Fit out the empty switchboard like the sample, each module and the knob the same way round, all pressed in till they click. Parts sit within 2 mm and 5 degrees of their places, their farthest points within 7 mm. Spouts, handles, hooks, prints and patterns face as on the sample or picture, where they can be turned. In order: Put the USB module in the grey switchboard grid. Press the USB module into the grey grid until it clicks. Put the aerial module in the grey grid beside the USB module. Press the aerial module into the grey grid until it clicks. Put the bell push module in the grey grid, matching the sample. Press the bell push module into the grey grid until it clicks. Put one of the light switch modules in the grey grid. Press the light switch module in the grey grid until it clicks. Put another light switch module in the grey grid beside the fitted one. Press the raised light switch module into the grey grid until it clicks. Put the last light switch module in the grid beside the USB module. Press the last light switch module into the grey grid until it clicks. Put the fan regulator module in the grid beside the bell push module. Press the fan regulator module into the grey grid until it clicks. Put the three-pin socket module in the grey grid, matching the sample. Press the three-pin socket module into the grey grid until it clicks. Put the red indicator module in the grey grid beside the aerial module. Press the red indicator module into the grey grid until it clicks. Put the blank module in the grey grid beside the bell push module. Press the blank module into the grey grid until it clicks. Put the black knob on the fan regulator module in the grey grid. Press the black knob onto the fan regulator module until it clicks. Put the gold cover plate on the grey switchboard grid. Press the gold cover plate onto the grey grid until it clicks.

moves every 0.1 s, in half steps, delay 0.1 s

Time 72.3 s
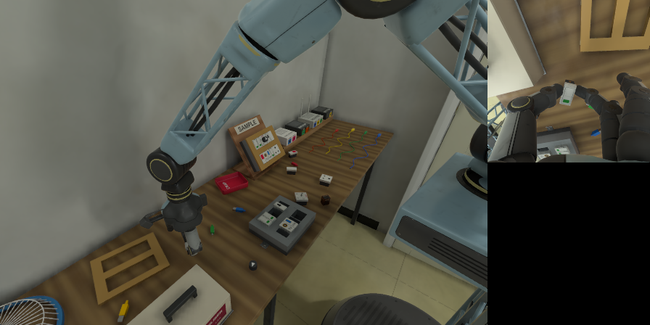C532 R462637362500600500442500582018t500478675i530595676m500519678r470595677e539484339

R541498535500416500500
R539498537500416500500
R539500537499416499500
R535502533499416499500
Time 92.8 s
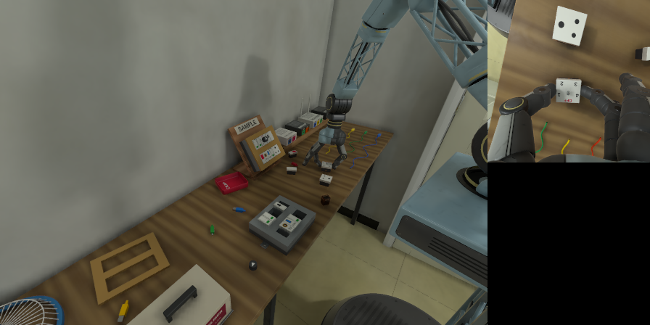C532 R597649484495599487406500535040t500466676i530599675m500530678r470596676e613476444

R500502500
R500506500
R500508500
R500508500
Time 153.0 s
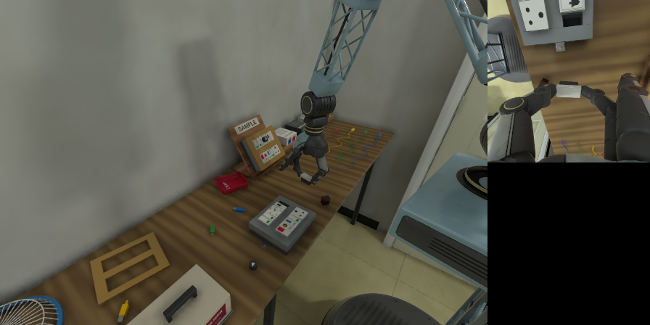C532 R556629431500600501434500575041t500467676i530602674m500531678r470606671e579454390

R424506435499480501500r500499500e462510453
R437518447i500507495m500493498e464516472
R452528458499496501500e464522486
R468528473i500504497r500498501e470522500
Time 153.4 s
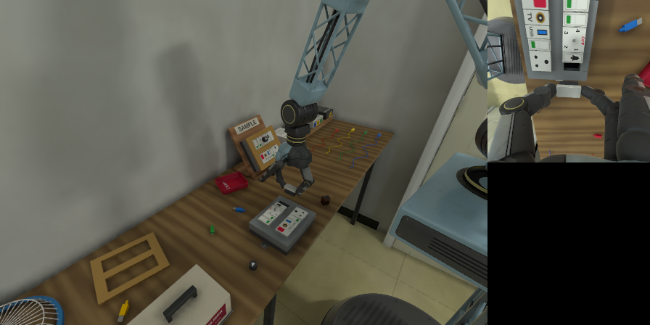C532 R540631416500600500425500566041t500467676i530607671m500531678r470602673e570456379

R485524486
R494514497t500506499i500505497m500491498r500496502
Ri500504498
Rr500496501
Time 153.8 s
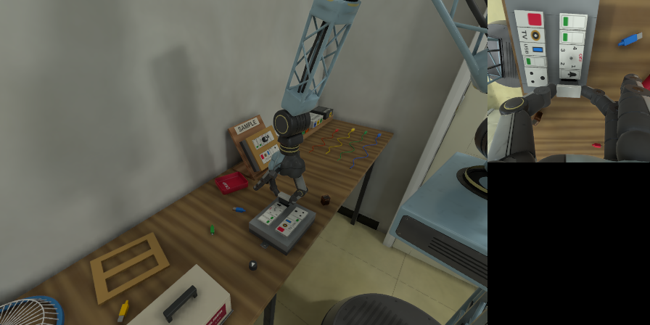C532 R535636413500600500425500566041t500467676i530606672m500531678r470600674e565460379

Ri500501499r500497501
Ri500499501m500492498
Rt500505499i500497501r500501500
R500502500t500504499i500499501m500493499r500503499
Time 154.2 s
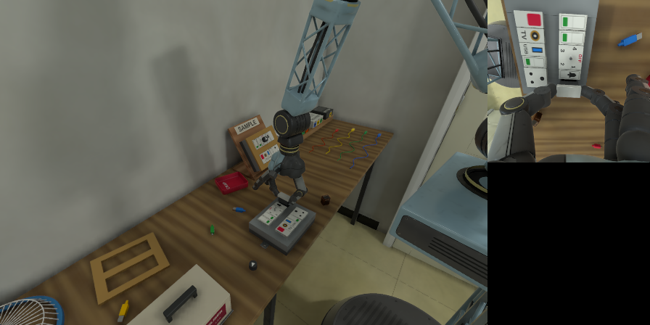C532 R535636413500600500425500566041t500467676i530608670m500531678r470596675e565460379

R500510500500498500500r500504498
R499516501i500499500
R499516501i500504497m500493498r500503498
R500512500t500503499i500506496m500494498r500504498
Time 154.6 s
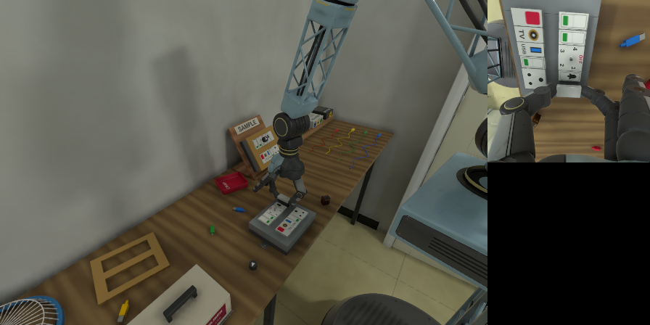C532 R535638413500600500424500565041t500467676i530605672m500531678r470600674e564461381

R501512499i500510493m500495499r500506497
R500510500i500508494r500506497
Rt500505499i500504497m500492498r500503498
R500500500i500501499m500491498r500498501
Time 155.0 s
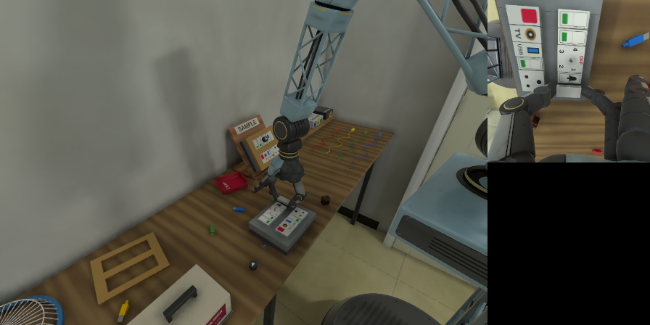C532 R535640413500600500424500565042t500466676i530611668m500531678r470606671e563463382

Rt500506499i500500499r500494503
Ri500499500r500493504
Rt500503499i500502499m500496499r500498501
Rt500499500m500500501r500504498
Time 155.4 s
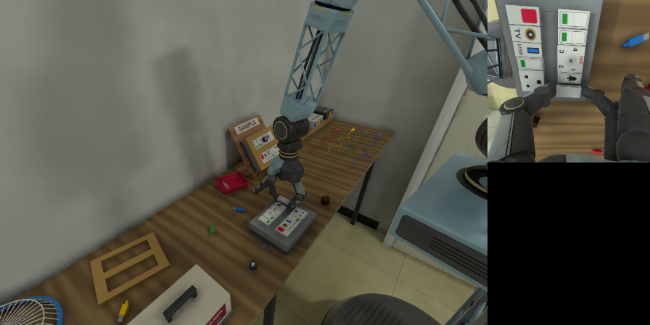C532 R535640413500600500424500565041t500467676i530606672m500531678r470601673e563463382

Rm500501500
Rt500499500
Rt500499500m500501499
Rt500498500
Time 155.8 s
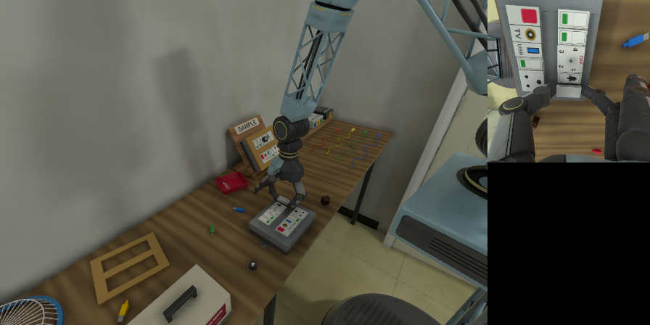C532 R535640413500600500424500565044t500465676i530609670m500533678r470605671e563463382

Rt500496500m500503500
hold
Rt500498500i500507495r500508495
Ri500511491r500513491
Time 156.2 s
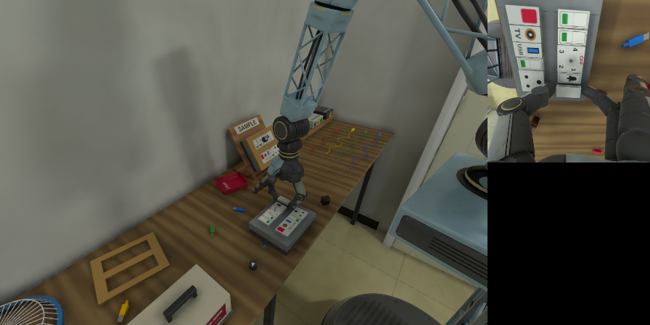C532 R535640413500600500424500565050t500462676i530609670m500535678r470605671e563463382

R500494500i500510492m500501500r500514490
R500482500i500509492r500511492
R500474500t500503500i500510491m500496500r500508493
R501474499t500505500m500495500
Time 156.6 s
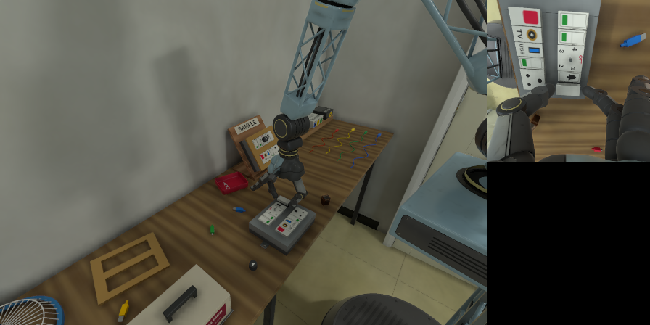C532 R535638413499600500424500565050t500462676i530616664m500536678r470622659e563461381

R500480500m500495500
R500484500t500505500m500495500
R500490500t500505500m500495500
R499492501t500505500m500495500
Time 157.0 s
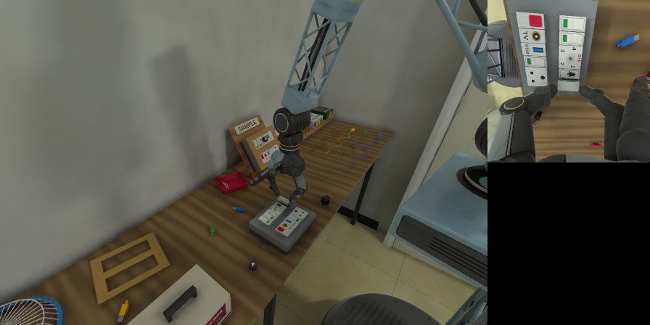C532 R535634412499600500424500565039t500467676i530619662m500529678r470619662e566459379

R497492503t500505500m500495500
R497492503t500505500m500495500
Rt500505500m500495500
R497498503t500505500m500495500
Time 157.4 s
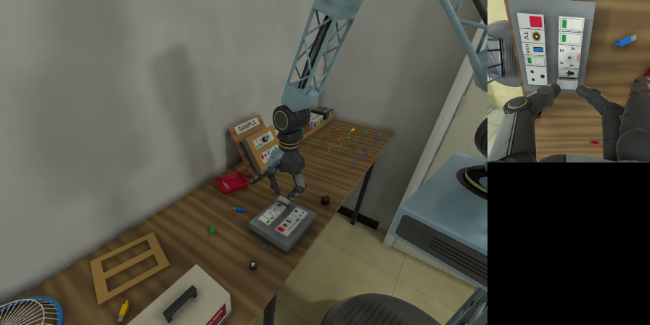C532 R534632413499600500424500565027t500473676i530619662m500523678r470619662e567458378

Rt500505500m500495500
R497500503t500505500m500495500
R497502503t500505500m500495500
R497504503t500505500m500495500
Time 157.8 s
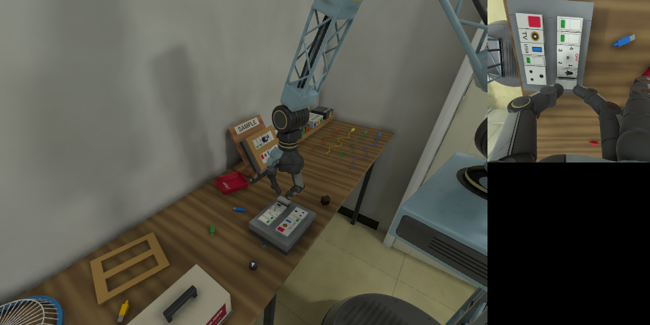C532 R534632413500600500424500565015t500479676i530619662m500517678r470619662e567458378

R499506501t500505500m500495500
R499508501t500505500m500495500
R500510503t500505500m500495500
R501510501t500505500m500495500
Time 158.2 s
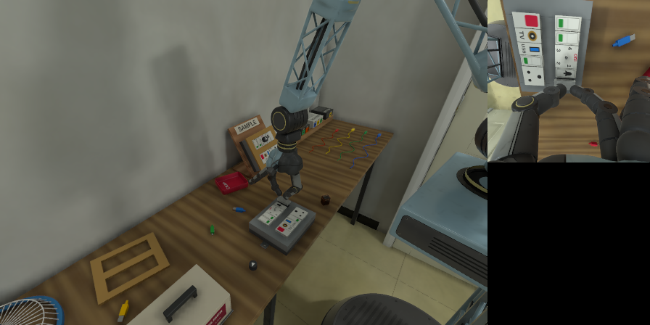C532 R533634414500600500424500565004t500484676i530619662m500512678r470619662e566459379

R500514500t500505500m500496500
R500520500t500505500
R500524500t500502499i500505495m500495498r500505496
R500524500t500506497i500502498m500489495r500502498
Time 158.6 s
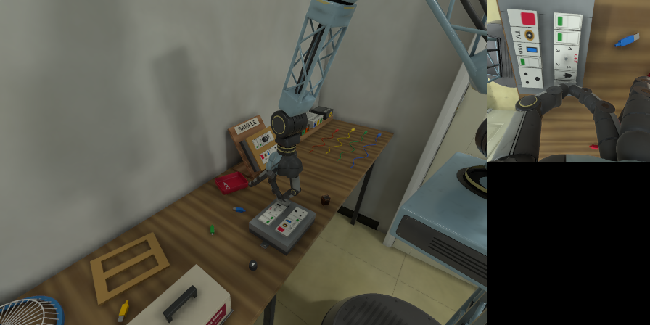C532 R533637414500600500424500565000t500489676i530619662m500509679r470619662e564461380

R500522500t500509496i500498502m500483493r500497502
R499526501i500495504m500484493r500493505
R499524501i500494504r500494505
R499526501t500509497i500494504r500497502
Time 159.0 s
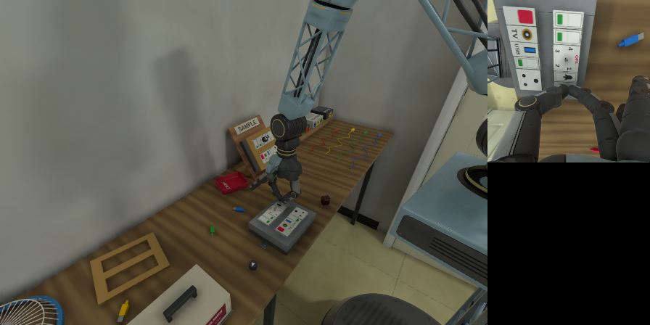C532 R533639414500600500424500565000t500489675i530615666m500507678r470611668e562463382

R499528501i500494504r500499501
Ri500492505
Rr500497502
Ri500495503r500498501
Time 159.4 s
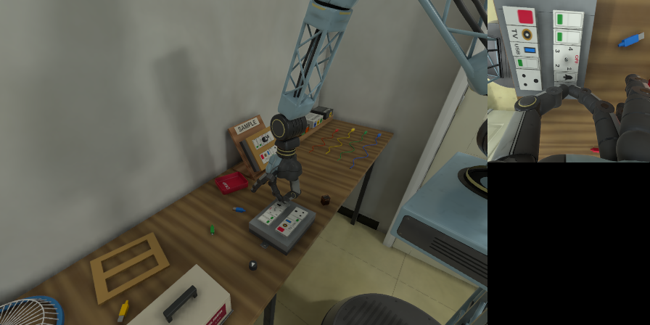C532 R533639414500600500424500565000t500489675i530606671m500507677r470609670e562463382

Ri500496502
R499522501t500507498i500499500m500487495r500502499
R499512501t500501499i500510494m500497497r500509494
R497492494t500493501i500520486m500508500r500514489
R489464482t500491501i500519486m500512501r500512490
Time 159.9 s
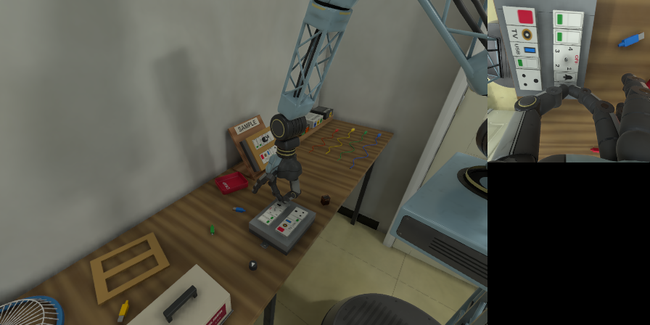C532 R533639414500600500424500565000t500489675i530605672m500507677r470611668e562463382

R477446454t500497501i500513489m500505501r500509492
R465450423t500496501m500504501r500509492
R453470401t500494500m500505500r500507494
R444486393t500491500i500501499m500509500r500503497
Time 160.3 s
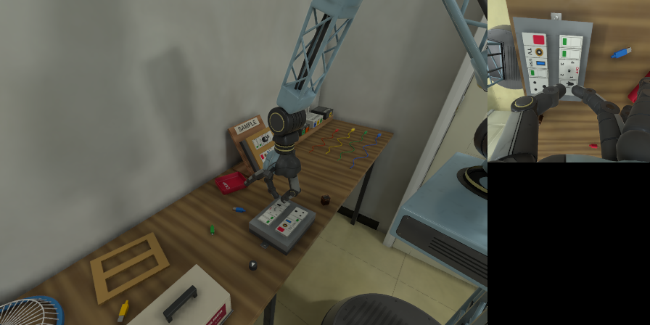C532 R529631405499600500424500565010t500483676i530624658m500515678r470620662e566457371

R444496390t500489500m500511500r500504497e480506410
R445500389t500490500m500510500r500502498e481510411
R447502390e486512421
R448502397t500496500
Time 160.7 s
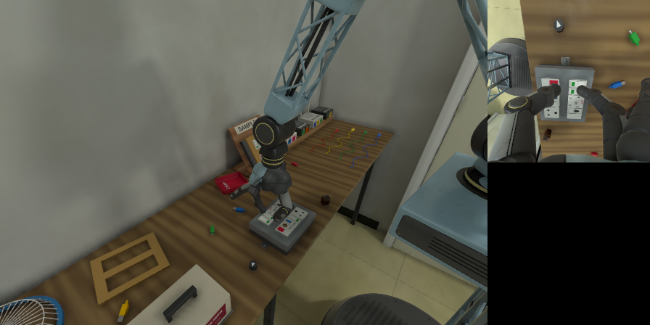C532 R517629382500600500424500565032t500472676i530625657m500527678r470625657e563457352

R456510410r500502498
R464526428r500503497
R474544449
R482554467
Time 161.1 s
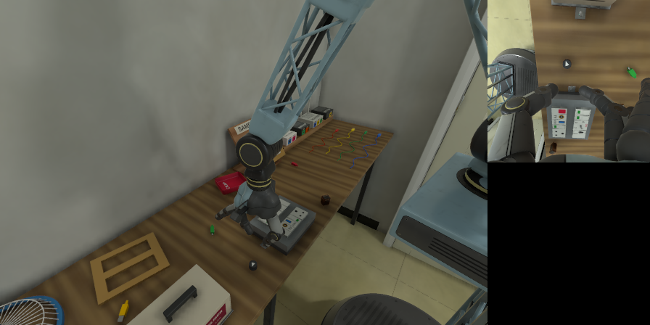C532 R508631362500600500424500565038t500468676i530625657m500530678r470622659e559461339

R492552479
R495540487r500504496
R497524494
R500510497500500500500
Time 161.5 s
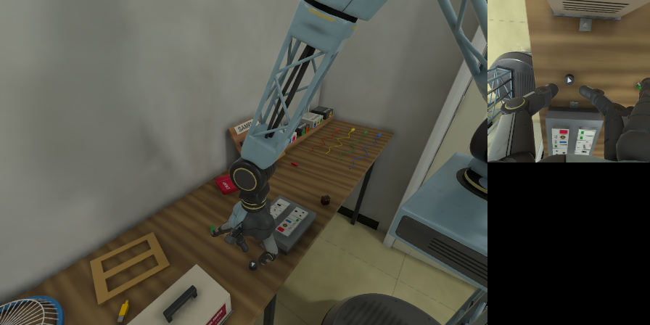C532 R505642357500600500424500565039t500468676i530625657m500530678r470622659e552468337

hold
hold
hold
R500510503
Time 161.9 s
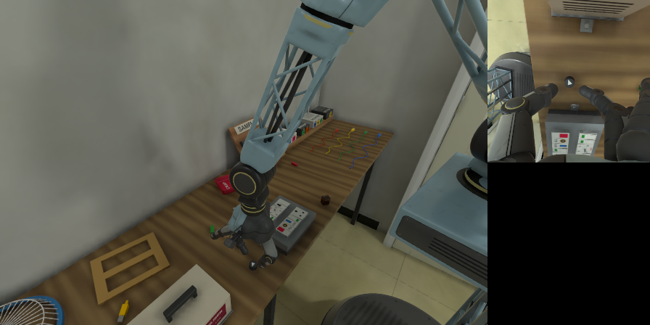C532 R505643356500600500424500565039t500468676i530625657m500530678r470622659e551469337

R500522503t500502500m500498500r500503498
R499534504i500500501m500497499
R502538504t500505499i500496504m500493498r500499500
R501534501t500501500i500499501m500500501r500501499
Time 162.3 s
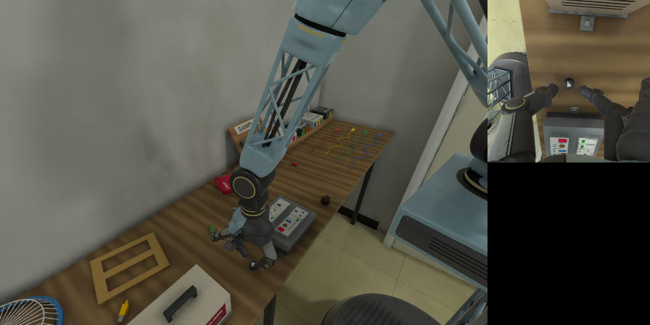C532 R505647357500600500424500565036t500469676i530625656m500528678r470624658e548472339

R500526500t500503499m500497500r500500501
R500514500t500500501i500503497m500502501r500502499
Rt500499500
Rt500501500m500499500
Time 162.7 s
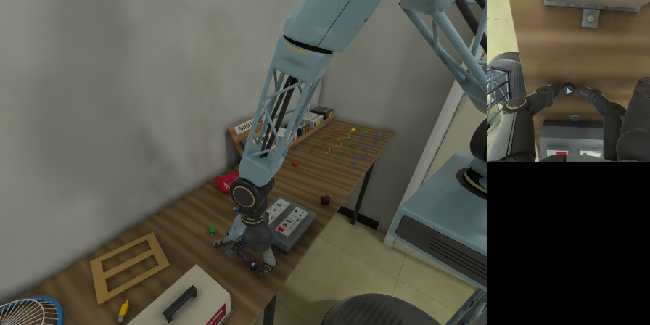C532 R505653357500600500424500565031t500471675i530622659m500526678r470624657e545476340

Rt500504500m500496500
hold
Rt500504500m500496500
Rt500501500m500499500
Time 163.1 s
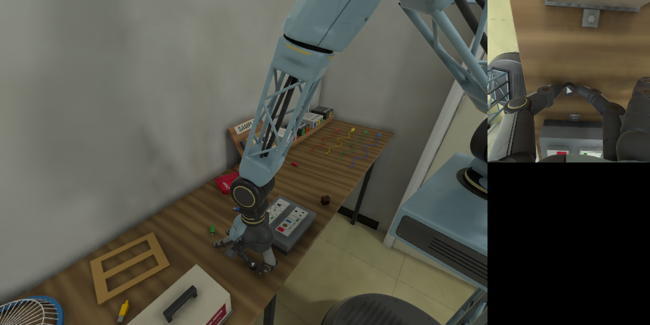C532 R505653357500600500424500565027t500473676i530622660m500524678r470625657e545476341

Rt500504499i500501499m500494498r500499501
Rt500507498i500497502m500490497r500495505
Rt500508498i500493505m500489497r500492507
Ri500493506r500492507
